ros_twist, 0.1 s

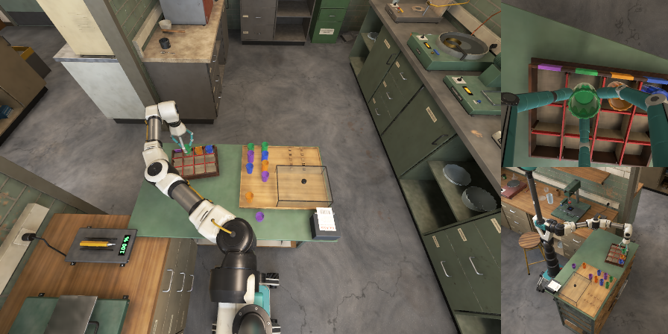R 390 -796 90, 0 0 -100, -98 20 0, 38, tips 0 -25 199, 22 13 199, -23 13 199. Base. Head -88 58. Camera -16 -81 1050, 2 -52 -85, -100 -3 0

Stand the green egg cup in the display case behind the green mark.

twist: {linear: {x: 0.008, y: 0.004, z: -0.086}, angular: {x: 0.00, y: 0.00, z: 0.00}}
gripper: {position: 0.024}
thumb: {thumb_x: 0.000, thumb_y: -0.013, thumb_z: 0.010}
index: {index_x: 0.022, index_y: 0.010, index_z: 0.010}
middle: {middle_x: -0.020, middle_y: 0.000, middle_z: 0.010}
cmd_vel: {linear: {x: 0.000, y: 0.000}, angular: {z: 0.00}}
head: {pan: 0.00, tilt: 0.00}
